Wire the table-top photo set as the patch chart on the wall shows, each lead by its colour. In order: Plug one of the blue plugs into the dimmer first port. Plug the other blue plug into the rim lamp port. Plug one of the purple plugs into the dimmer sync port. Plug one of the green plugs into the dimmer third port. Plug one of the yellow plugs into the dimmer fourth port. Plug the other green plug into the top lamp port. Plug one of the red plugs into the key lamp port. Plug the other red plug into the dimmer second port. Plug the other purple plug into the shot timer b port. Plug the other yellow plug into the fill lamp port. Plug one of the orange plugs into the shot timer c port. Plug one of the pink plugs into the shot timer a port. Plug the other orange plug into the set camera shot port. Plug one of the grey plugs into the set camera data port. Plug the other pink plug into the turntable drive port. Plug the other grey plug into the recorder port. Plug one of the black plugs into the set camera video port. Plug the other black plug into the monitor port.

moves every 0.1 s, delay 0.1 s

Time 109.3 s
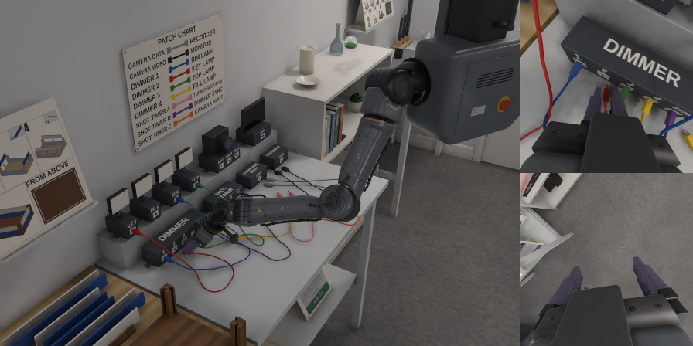C531 R699744773500600500588500547094e743646723 L438780598437576515523500597020e552709559

L500506500
L500504501
hold
hold
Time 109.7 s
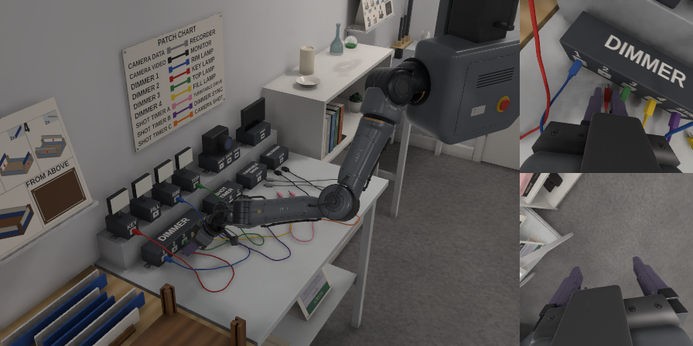C531 R699744773500600500588500547094e743646723 L438782598437576514522500598020e551710560

L500501500500500500480
hold
hold
hold
hold
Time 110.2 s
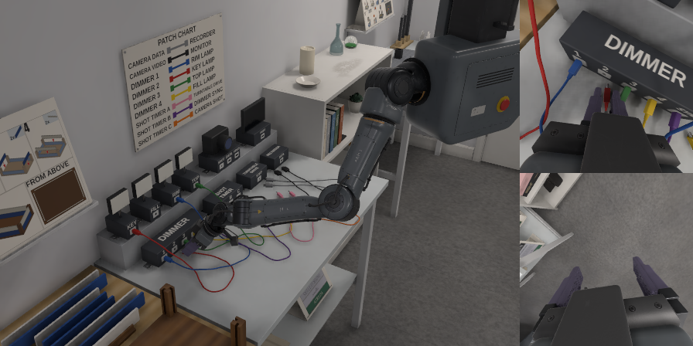C531 R699744773500600500588500547094e743646723 L438782598437576514522500598020e551710560

hold
hold
hold
L504491498500501500500e502497491
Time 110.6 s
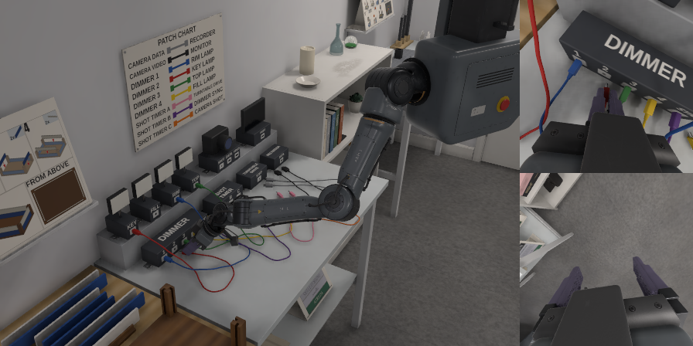C531 R699744773500600500588500547094e743646723 L438782598437576514522500598011e551710560

L507482494500503500500
L505484490500508500500
L503492489500514500500
L502496490500517500500
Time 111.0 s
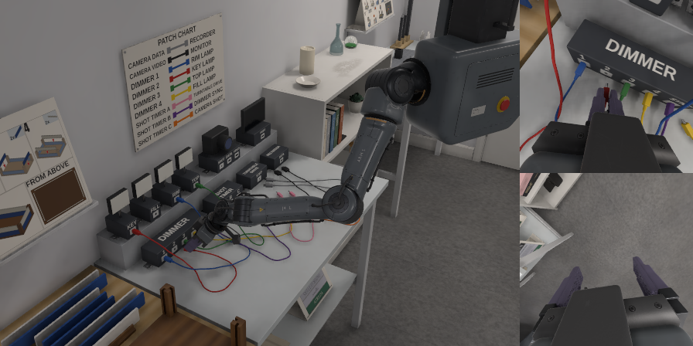C531 R699744773500600500588500547094e743647723 L440776595438576520531500595011e553708554

L501499491500516500500
L499503495500513500500
L497505499500509500500
L495505502
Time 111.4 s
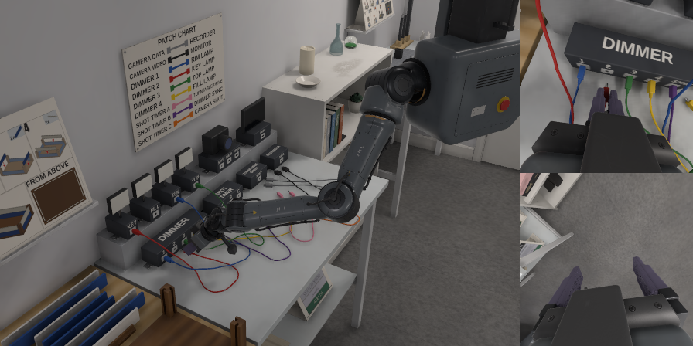C531 R699744773500600500588500547094e743647723 L440777592444576533551500586011e549702550

L493504503
L494502503
hold
L500500500
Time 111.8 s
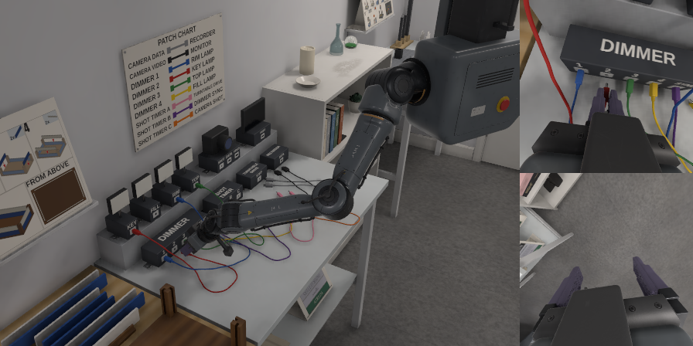C531 R699744773500600500588500547094e743647723 L438778593445576534552500585011e546702552

hold
hold
hold
L494500501
L490500502
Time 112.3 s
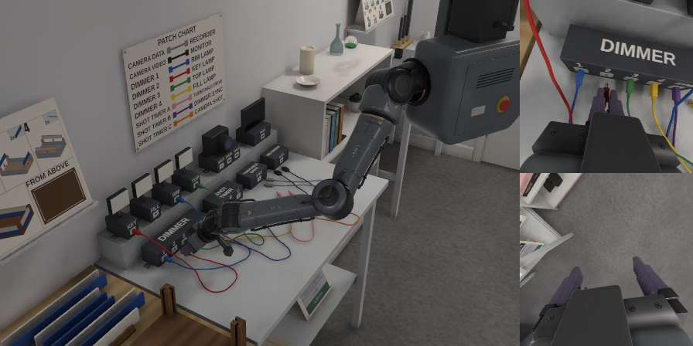C531 R699744773500600500588500547094e743647723 L438778593445576534552500585011e546702552

L489499504
L491500504
L491499505
L490497505501500501500
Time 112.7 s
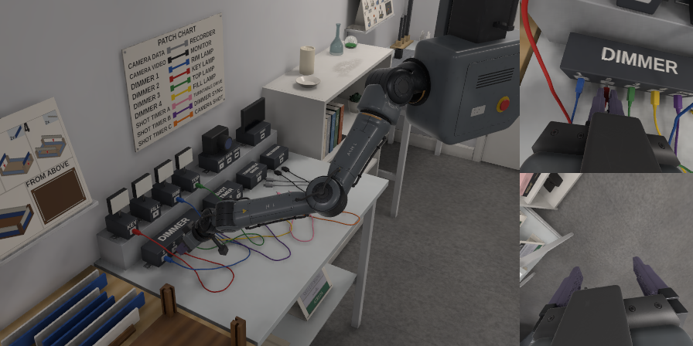C531 R699744773500600500588500547094e743647723 L434778595445576534552500585011e541701555

L488495507501500502500
L486494508501500503500
L486493508
L490494506
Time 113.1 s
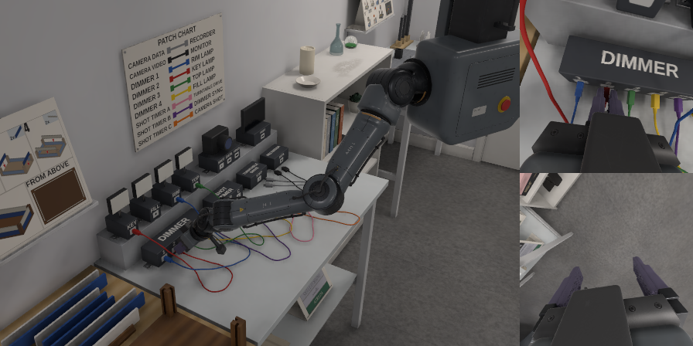C531 R699745772500600500588500547094e743647723 L432778595445577534553500585011e539700557

L494496503501500502500
L498498501501500501500
L499499501
hold
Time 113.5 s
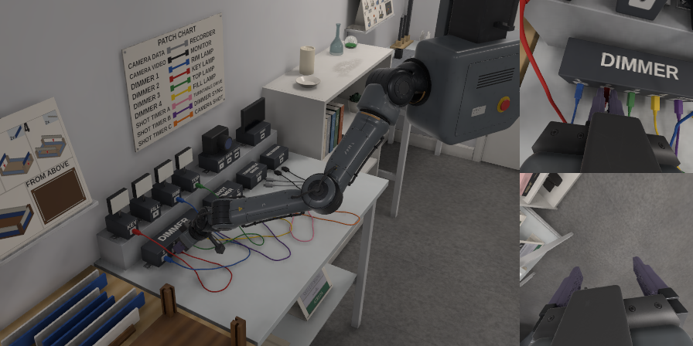C531 R699744773500600500588500547094e743647722 L432778596446577534553500585011e539700556

L498499502500500500500
hold
hold
L499499501
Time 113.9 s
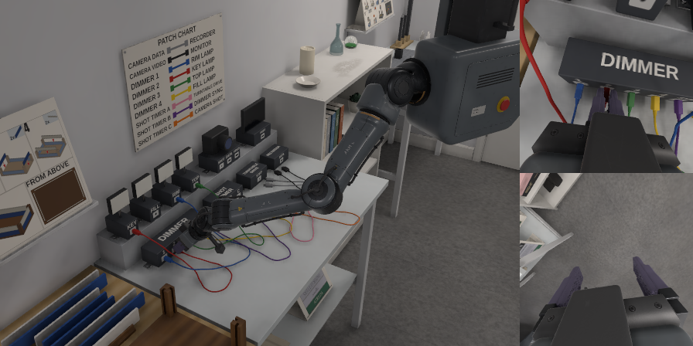C531 R699744773500600500588500547094e743647723 L432778596446577533553500585011e539700556

L499500501501500501513
hold
hold
hold
hold
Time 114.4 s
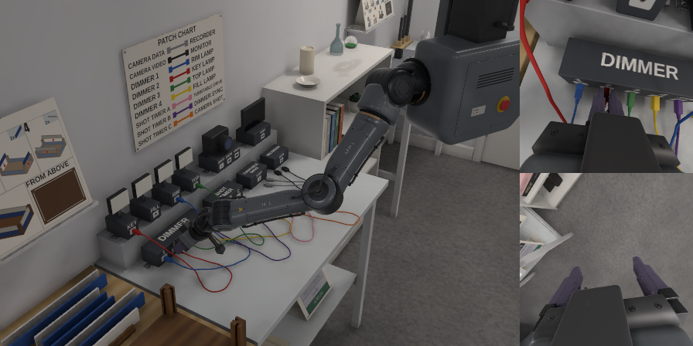C531 R699744773500600500588500547094e743647723 L432778596445576534553500585016e539700556

hold
L501498499
L502489499
L503478498
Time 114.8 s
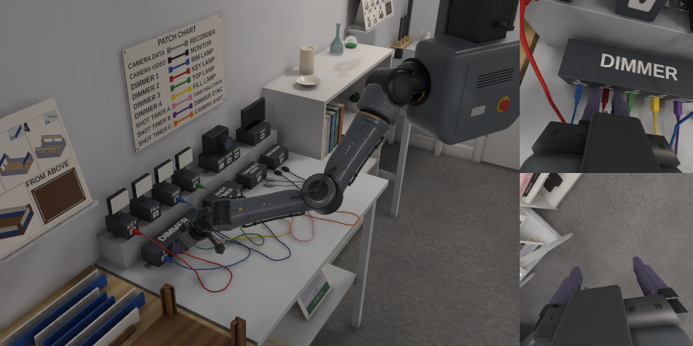C531 R699744773500600500588500547094e743647723 L431778596445576534553500585024e539700556

L504466497
L505456497
L508451499500501500500
L512454503500502500500
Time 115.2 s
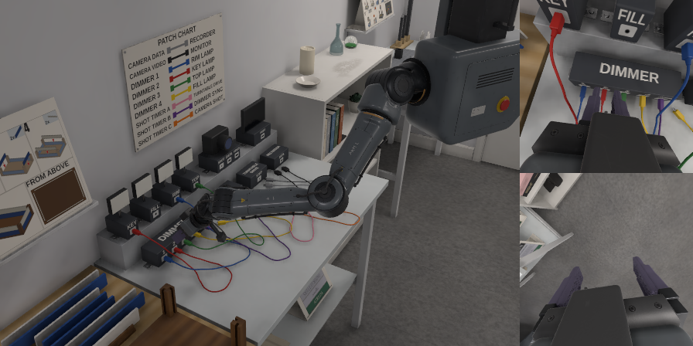C531 R699744773500600500588500547094e743647723 L433763595445576534552500585024e543698549

L521471518500506499500
L531488532500510499500
L536497539500511500500
L537500540500511500500
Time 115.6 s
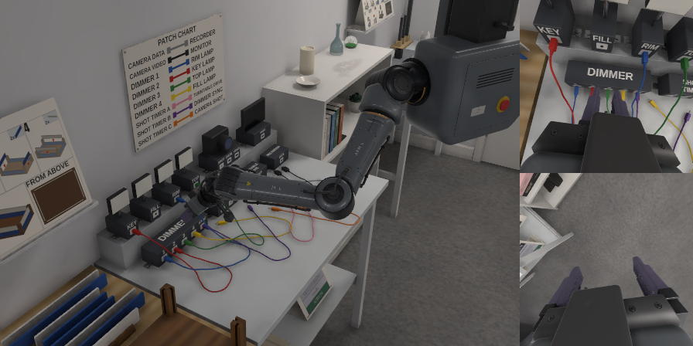C531 R699745773500600500588500547094e743647723 L442749602448577538560500580024e547696544

L536501540500512500500
L536500540500512500500
L536500540501512499500
L536500540501511499500
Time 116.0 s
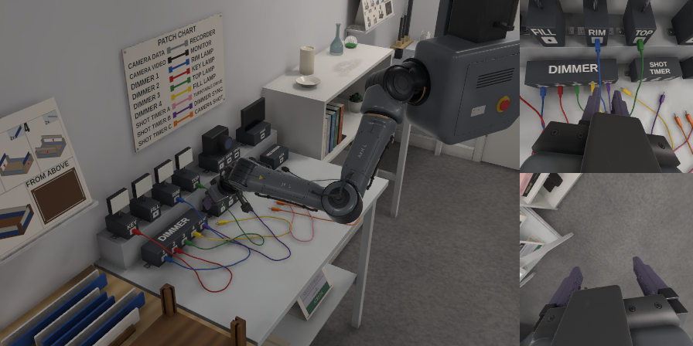C531 R699744773500600500588500547094e743647723 L459749620455577546573501569024e551699545

L536500539500511500500
L536501539500512500500
L536502539500512500500
L535505538500511500500
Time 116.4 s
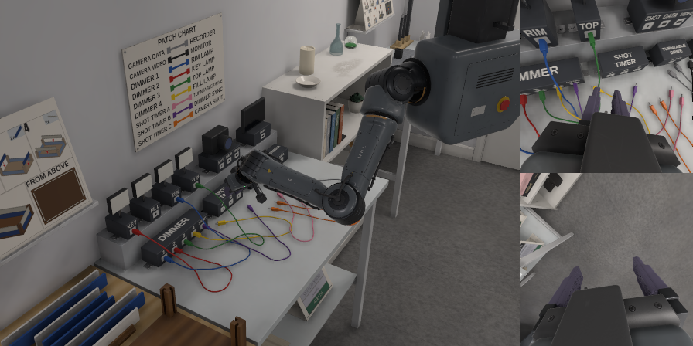C531 R699744773500600500588500547094e743647723 L475750638464577554583500555024e552702547

L532517534500509499500
L527529528500507499500
L518537518501504500500
L509539510
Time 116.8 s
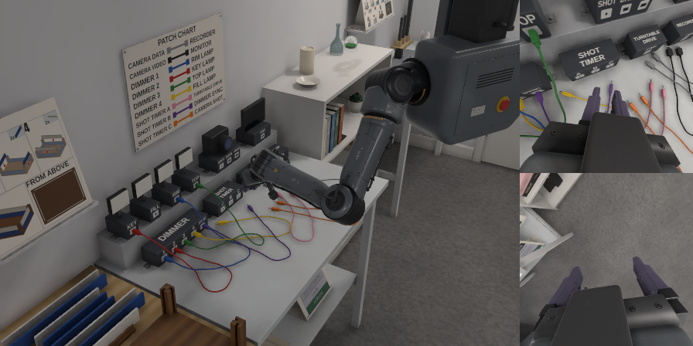C531 R699744773500600500588500547094e743647723 L489757653473577558590500543024e553706552

L503531506
L500520506
L497511507
L497507507
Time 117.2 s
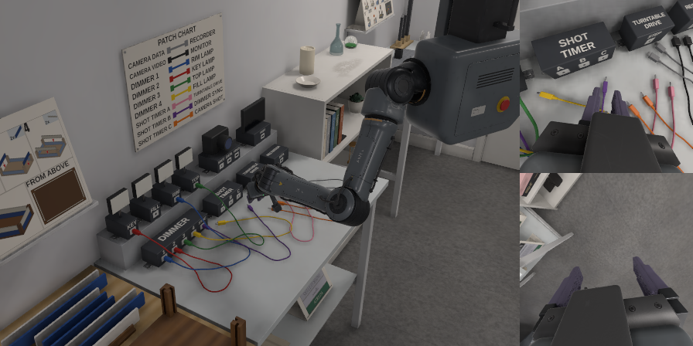C531 R699744773500600500588500547094e743647723 L491770657473576559591500542024e557710556

L498503505
L499501502
hold
hold
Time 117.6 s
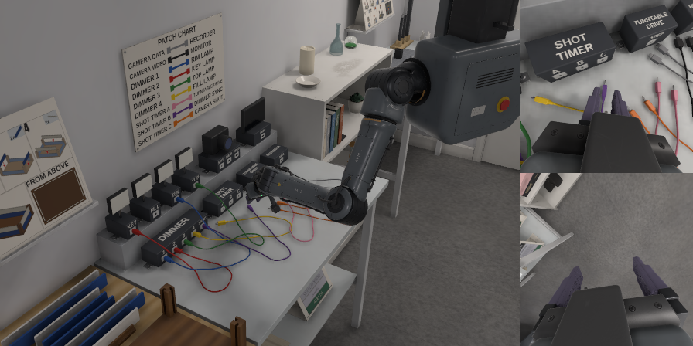C531 R699744773500600500588500547094e743647723 L490772659473576559591500542024e556711558

hold
L499508503499498500500
L497515506499496500500
L498517507500495500500
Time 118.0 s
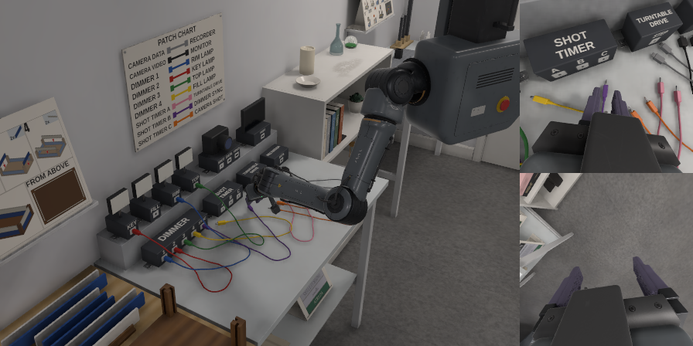C531 R699745773500600500588500547094e743647723 L490775660472577557590500544024e556711559

L498516505500496500500
L499515502
L499511501
L499506500
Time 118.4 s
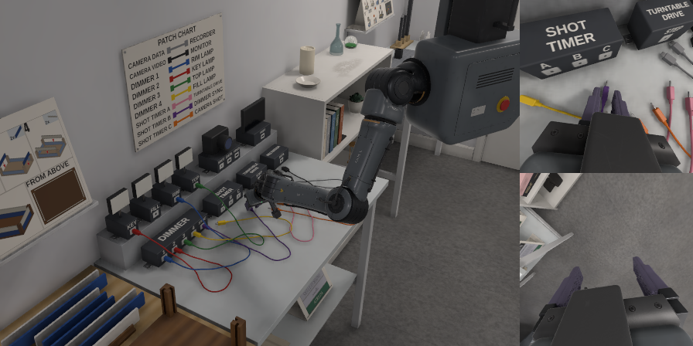C531 R699744773500600500588500547094e743647723 L489782661470577556588500548024e557714563

L500502499
hold
L500500500500500500476
L500500500
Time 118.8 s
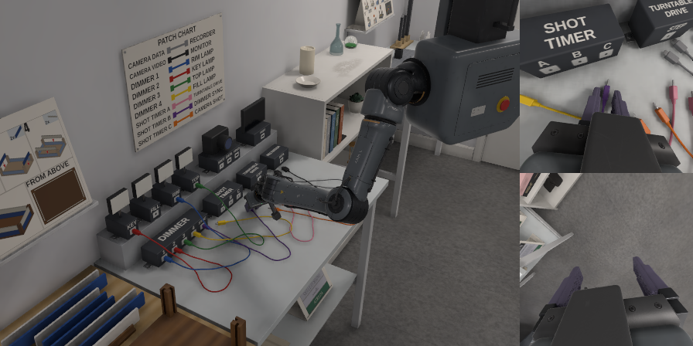C531 R699744773500600500588500547094e743647723 L489783661470577556588500548024e557714564

hold
hold
hold
hold
L500498500
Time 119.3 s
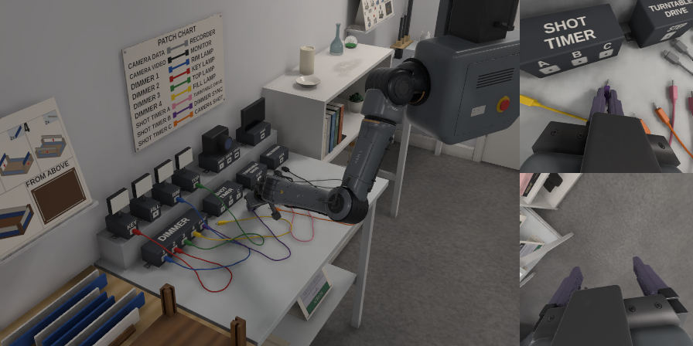C531 R699744773500600500588500547094e743647723 L489783661470577556588500548010e557714564

L499490500500498500500
L497483500500495500500
L495487499500490500500
L494495499500485500500
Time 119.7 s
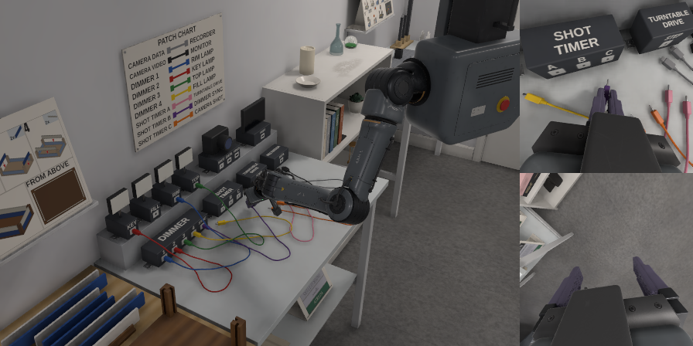C531 R699744773500600500588500547094e743647723 L488778661466577554585500553010e558714563

L494499498500482501500
L493500498500482501500
L493501498500482500500
L493500498500483500500
